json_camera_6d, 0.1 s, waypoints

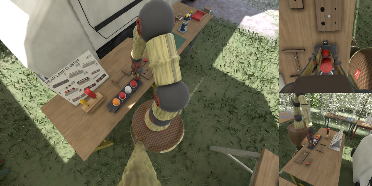R -20 -145 955, 0 40 92, 77 58 -26, 30. Base. Camera 897, 0 -39 -92
{"arm": {"position": [-0.020, -0.145, 0.955], "rotation": [0.639, -0.707, 0.303, 0.769, 0.585, -0.257], "gripper": 0.030}, "base": [0.000, 0.000, 0.000]}

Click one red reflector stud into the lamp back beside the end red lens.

{"arm": {"position": [-0.021, -0.136, 0.972], "rotation": [0.643, -0.707, 0.295, 0.766, 0.591, -0.254], "gripper": 0.000}, "base": [0.001, 0.000, 0.000]}
